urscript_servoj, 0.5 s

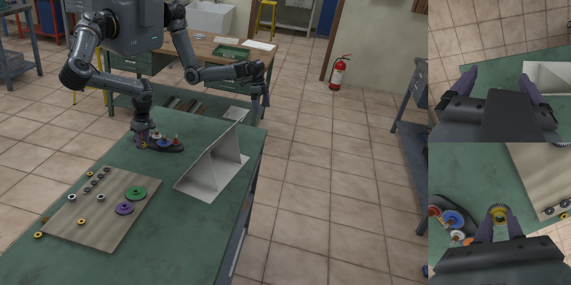R joints 73 51 -110 123 -67 -26 -21, 305 -230 123, 0 0 -100, -1 -100 0, 31. L joints 24 0 11 92 -7 -96 -3, 609 310 226, 34 0 -94, 0 -100 0, 94. Torso joints 611. Base. Camera 1355 -1163 1031, -48 69 -54, 79 61 8
servoj([1.2808, 0.8935, -1.9249, 2.1499, -1.1659, -0.4614, -0.3673]) # right
rq_move(170) # right
servoj([0.4105, 0.0021, 0.1848, 1.6091, -0.1232, -1.6719, -0.0599]) # left
rq_move(0) # left
set_torso([0.611])
set_base([0.000, 0.000, 0.0000])

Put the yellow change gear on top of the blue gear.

servoj([1.2416, 0.6885, -1.8815, 2.1324, -1.2512, -0.4867, 0.6091]) # right
rq_move(255) # right
servoj([0.4110, 0.0016, 0.1856, 1.6075, -0.1234, -1.6702, -0.0605]) # left
